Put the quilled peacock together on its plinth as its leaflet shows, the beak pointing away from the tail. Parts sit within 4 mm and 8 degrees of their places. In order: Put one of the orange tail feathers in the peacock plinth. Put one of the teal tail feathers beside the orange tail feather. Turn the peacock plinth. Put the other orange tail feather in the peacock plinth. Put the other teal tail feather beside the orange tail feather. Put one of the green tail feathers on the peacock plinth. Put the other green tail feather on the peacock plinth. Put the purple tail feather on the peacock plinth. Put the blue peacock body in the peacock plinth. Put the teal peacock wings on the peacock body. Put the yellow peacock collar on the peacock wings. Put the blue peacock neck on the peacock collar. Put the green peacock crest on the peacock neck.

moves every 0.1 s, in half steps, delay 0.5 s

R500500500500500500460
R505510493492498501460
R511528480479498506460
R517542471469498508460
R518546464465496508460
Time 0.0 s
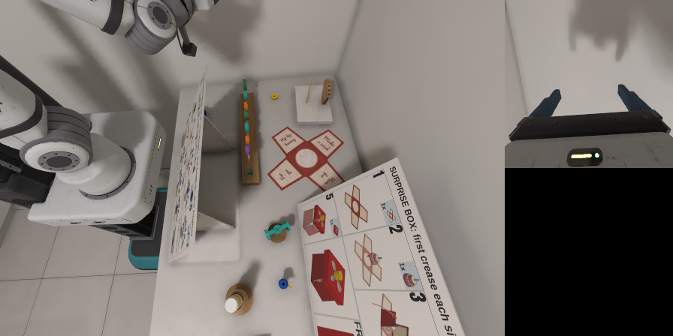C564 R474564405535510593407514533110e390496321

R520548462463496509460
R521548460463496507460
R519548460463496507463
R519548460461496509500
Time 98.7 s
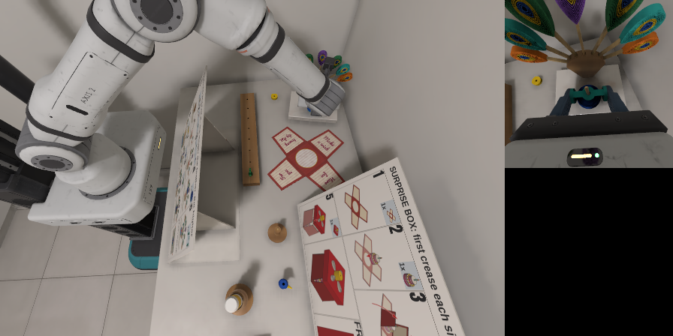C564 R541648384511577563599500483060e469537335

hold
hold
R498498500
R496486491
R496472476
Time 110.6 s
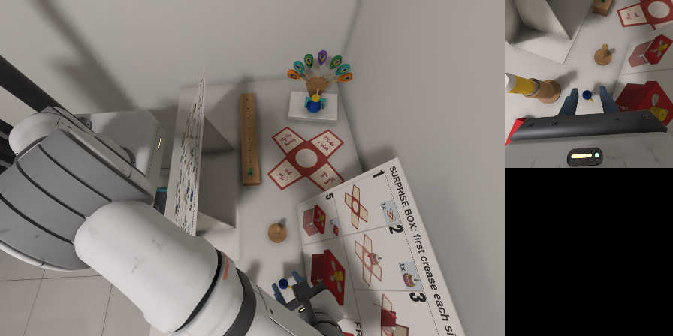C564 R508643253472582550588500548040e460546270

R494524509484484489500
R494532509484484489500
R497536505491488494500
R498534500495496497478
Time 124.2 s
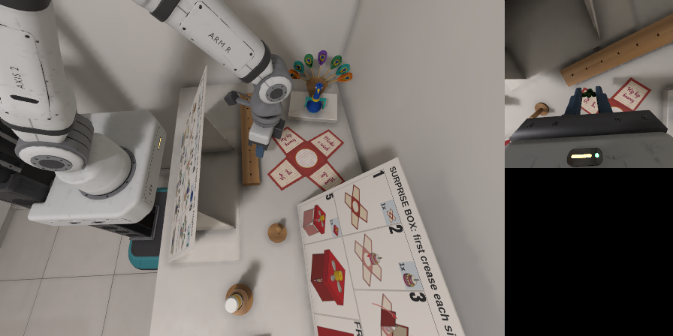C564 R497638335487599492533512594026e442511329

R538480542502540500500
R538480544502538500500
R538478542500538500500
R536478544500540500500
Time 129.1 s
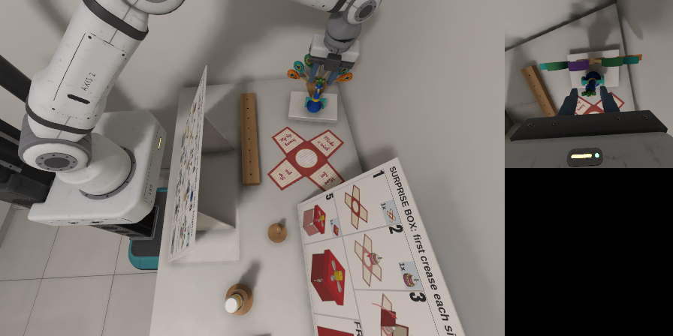C564 R540626383489599511598513484042e464535347

R512450443
R511458449500500500500
R509466460
R504480477
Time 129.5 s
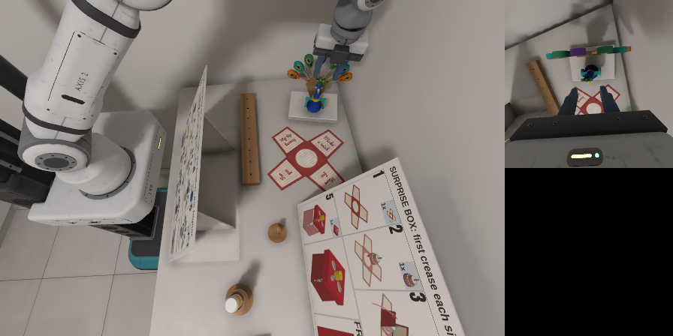C564 R542616377489599511598512484042e462532344

R501492492
hold
hold
hold
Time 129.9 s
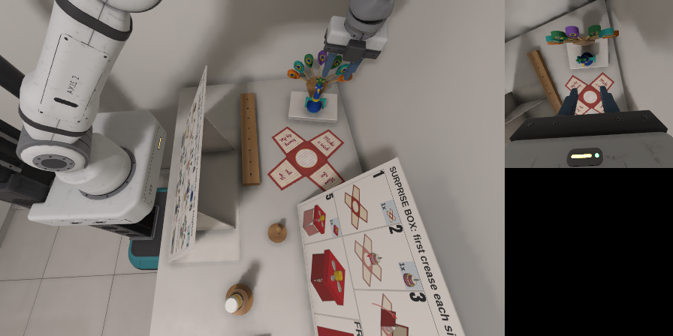C564 R544606366489599512598512484042e461529339

hold
hold
hold
hold
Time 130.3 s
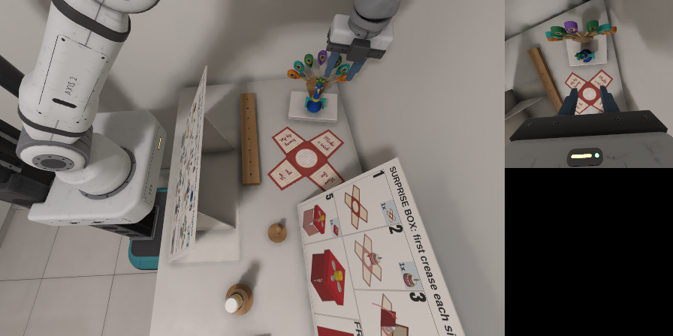C564 R544604364489599511598512484042e461528337

hold
hold
hold
hold
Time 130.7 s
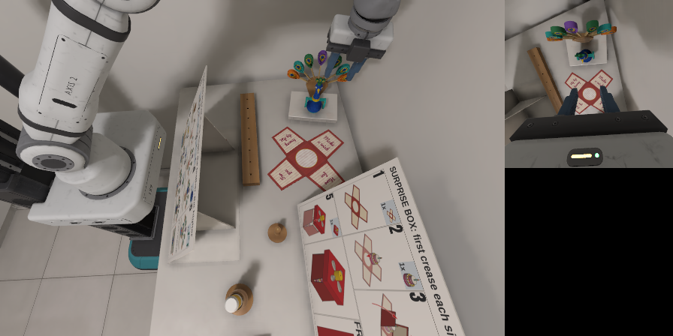C564 R544604364489599511598512484042e461528337

hold
hold
hold
hold
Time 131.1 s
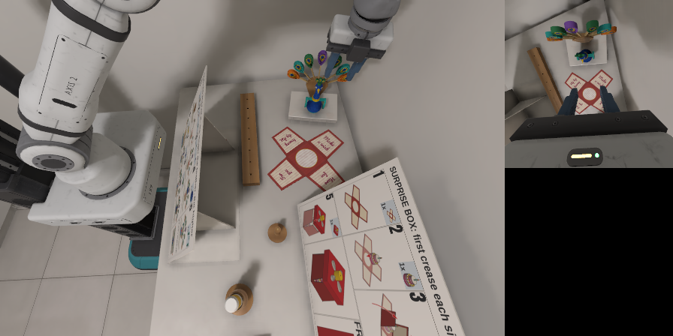C564 R544604364489599511598512484042e461528337

done
